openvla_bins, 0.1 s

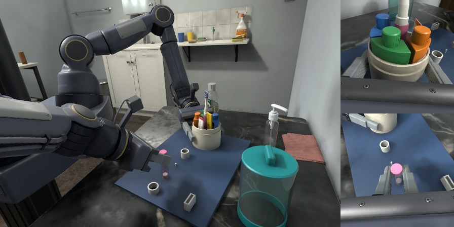R -19 105 485, 64 35 68, 62 28 -73, 18. L 114 64 631, 27 60 -76, -96 17 -21, 89. Base. Camera 365, -8 -91 -41

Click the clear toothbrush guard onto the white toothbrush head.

128 126 127 128 128 128 21 128 128 128 128 128 128 188 128 128 128
